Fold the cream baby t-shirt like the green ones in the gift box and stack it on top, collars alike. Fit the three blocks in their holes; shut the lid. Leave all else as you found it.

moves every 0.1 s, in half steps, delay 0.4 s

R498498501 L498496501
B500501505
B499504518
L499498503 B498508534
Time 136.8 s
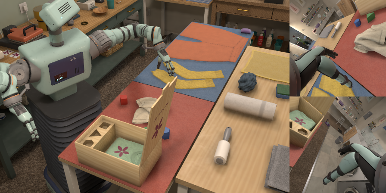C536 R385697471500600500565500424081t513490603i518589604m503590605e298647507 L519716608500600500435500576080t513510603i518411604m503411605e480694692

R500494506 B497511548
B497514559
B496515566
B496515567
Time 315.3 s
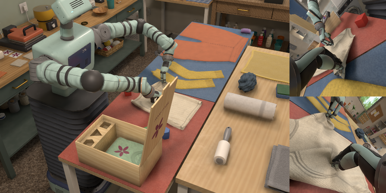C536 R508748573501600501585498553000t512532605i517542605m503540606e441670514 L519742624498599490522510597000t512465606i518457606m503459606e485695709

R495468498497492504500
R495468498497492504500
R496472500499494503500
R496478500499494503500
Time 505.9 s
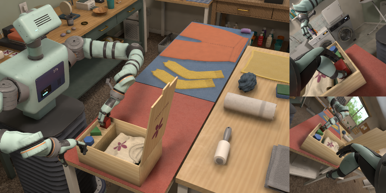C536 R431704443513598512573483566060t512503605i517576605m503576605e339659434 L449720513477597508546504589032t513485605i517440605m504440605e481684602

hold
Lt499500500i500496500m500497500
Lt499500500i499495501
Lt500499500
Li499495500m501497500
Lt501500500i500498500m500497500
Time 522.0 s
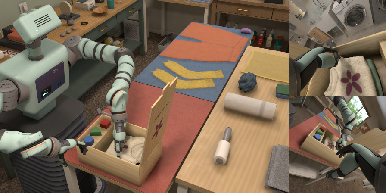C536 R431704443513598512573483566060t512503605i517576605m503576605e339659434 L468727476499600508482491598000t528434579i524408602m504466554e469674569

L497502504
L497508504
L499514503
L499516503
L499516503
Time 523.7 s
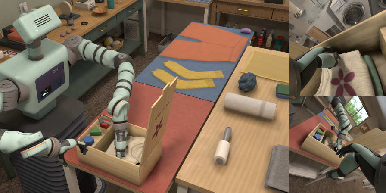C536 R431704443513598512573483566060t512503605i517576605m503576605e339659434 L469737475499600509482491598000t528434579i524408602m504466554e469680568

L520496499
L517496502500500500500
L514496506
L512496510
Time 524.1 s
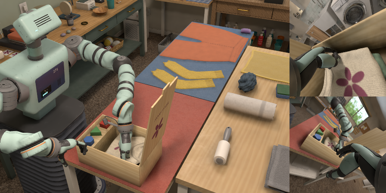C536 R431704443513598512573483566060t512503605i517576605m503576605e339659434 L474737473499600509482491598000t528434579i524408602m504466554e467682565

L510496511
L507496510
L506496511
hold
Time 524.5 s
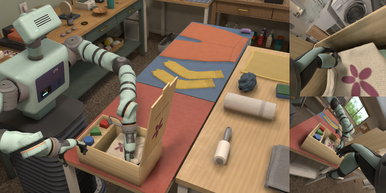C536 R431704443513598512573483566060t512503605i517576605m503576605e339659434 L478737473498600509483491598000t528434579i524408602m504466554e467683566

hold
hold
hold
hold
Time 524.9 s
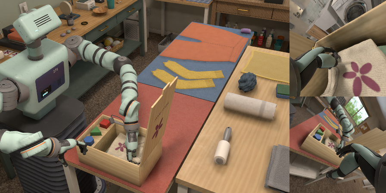C536 R431704443513598512573483566060t512503605i517576605m503576605e339659434 L479737475498600509483491598000t528434579i524408602m504466554e468683567

L497496504
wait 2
L492494497
L486490491
L486484491
L489478497
L491470500
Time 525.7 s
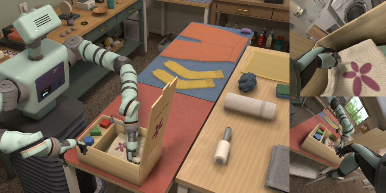C536 R431704443513598512573483566060t512503605i517576605m503576605e339659434 L479736474498600509483491598000t528434579i524408602m504466554e468683566

L493462504
L496456505497500499500
L498454505e501472502
L497452508495498498500
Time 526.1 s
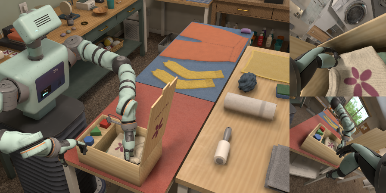C536 R431704443513598512573483566060t512503605i517576605m503576605e339659434 L476732472499600509483491598000t528434579i524408602m504466554e467681565

L498452513490496498500
L501450515488498499500
L502450517488498499500
L504450516489496497500
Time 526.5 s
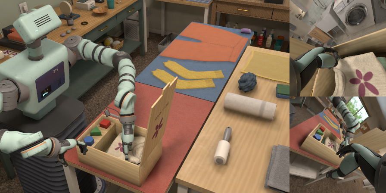C536 R431704443513598512573483566060t512503605i517576605m503576605e339660434 L476723473499600506482494598000t528434579i524408602m504466554e468674567

L504450516489496497500
L504452516490496498500
L504454516490492498500
L506456515490490498500
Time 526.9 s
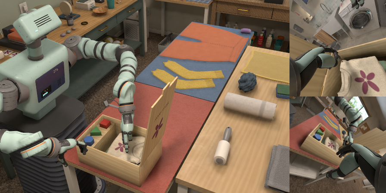C536 R431704443513598512573483566060t512503605i517576605m503576605e339660434 L477713475501600498479502598000t528434579i524408602m504466554e471669573

L507456517489492497500
L506460515492492497500
L507464514492492497500
L506466512492494497500
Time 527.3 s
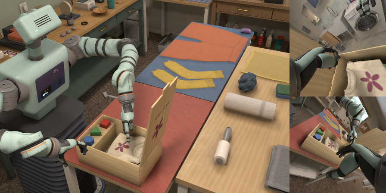C536 R431704443513598512573483566060t512503605i517576605m503576605e339660434 L478703478503599490474510596000t528434579i524408602m504466554e473664579

L504470512493494499500
L506474511495494498500
L506478511496496497500
L502486508497498499500
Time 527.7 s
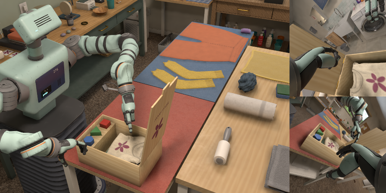C536 R431704443513598512573483566060t512503605i517576605m503576605e339660434 L480695480506599484469517594000t528434579i524408602m504466554e474661583

hold
hold
hold
Lt499505507i499500501m500501504
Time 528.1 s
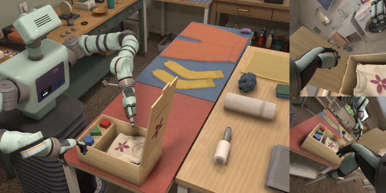C536 R431704443513598512573483566060t512503605i517576605m503576605e339660434 L481691481507598481466520592000t528434579i524408602m504466554e475659585

Lt497524520i497501501m500500520
Lt492549526i495503502m500478544
Lt487567519i495503502m499450547
Lt488553508
Lt491537498m499464511
Lm500481500
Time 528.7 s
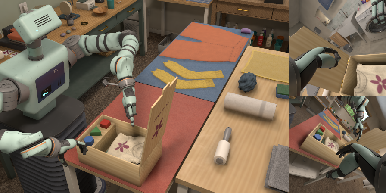C536 R431704443513598512573483566060t512503605i517576605m503576605e339660434 L481691481507598481466520592000t527445591i522408602m504468564e475659585

hold
hold
L499488503497498499500t500494501i500503501m500504500
L501478502495496498500t500487501i500509501m500511500
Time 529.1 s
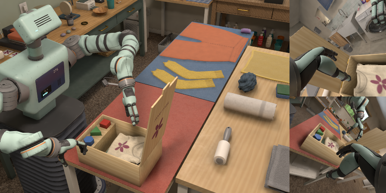C536 R431704443513598512573483566060t512503605i517576605m503576605e339660434 L481691481507598481466520592078t514505605i518410604m503418606e475659585

L503470501494496497500t500485501i500511501m500512500
L504466500494494497500t500488500i500513500m500512500e494482497
L504464500494494497500t500489500i500511500m500512500
L504462500494494497500t500495500i500511500m500510500
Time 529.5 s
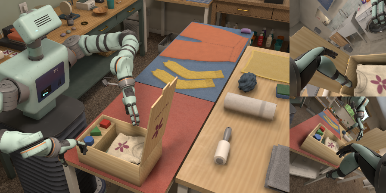C536 R431704443513598512573483566060t512503605i517576605m503576605e339660434 L481690481508598480466522591080t513507604i518412605m504413605e474658586

L508460498492492497500t500495500i500505500m500505500
L510458497491492496500i500505500m500503500
L510456497490492494500t500495500i500501500m500501500
L512452496488490495500t500499500i500502500
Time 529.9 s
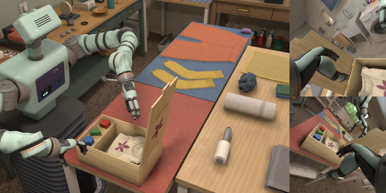C536 R431704443513598512573483566060t512503605i517576605m503576605e339660434 L482683480511596476463527589051t513492605i518427605m504429605e473654586

L513450495488490495500t500498500i500502500m500501500
L513452495490490494500t500501500i500501500
L515452494490490494500
L514450493488490495500
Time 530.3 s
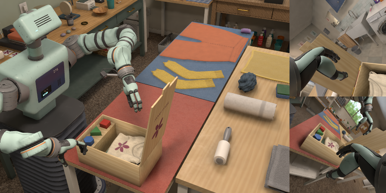C536 R431704443513598512573483566060t512503605i517576605m503576605e339660434 L485674479516594470458534584042t513488605i518433605m504433605e472651586

L519448493488490495500
L520444492490492494500
L520442492492492493500
L520442492492492493500
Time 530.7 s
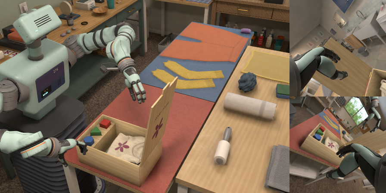C536 R431704443513598512573483566060t512503605i517576605m503576605e339660434 L489664477522591464453542578041t513488605i518434605m504434605e470648584

L522444491493494495500
L525452487493494495500
L526460489492492493500
L526470489492492493500
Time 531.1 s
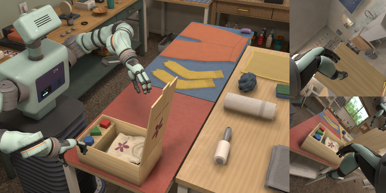C536 R431704443513598512573483566060t512503605i517576605m503576605e339660434 L494652474528587460450549572042t513488605i518434605m504434605e467645580

L527480486493494495500
L527490486494496497500
L528496488
L528500488496498497500
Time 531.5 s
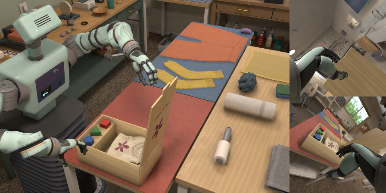C536 R431704443513598512573483566060t512503605i517576605m503576605e339660434 L499643470534584457449554566042t513488605i518434605m504434605e463644574

L525502487
L523502488499498498500
L521502489499498498500
L518504491
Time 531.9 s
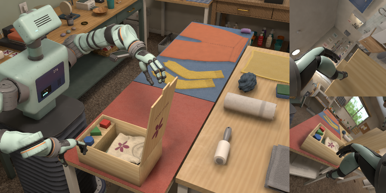C536 R431704443513598512573483566060t512503605i517576605m503576605e339660434 L506641466536582455448557563042t513488605i518434605m504434605e460646568

L508504498
hold
hold
hold
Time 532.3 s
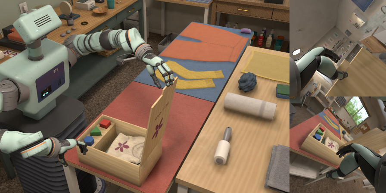C536 R431704443513598512573483566060t512503605i517576605m503576605e339660434 L512642463537581455448558562042t513488605i518434605m504434605e453648558

L497498506
hold
L497500506t500495500i500505500m500505500
L497502506
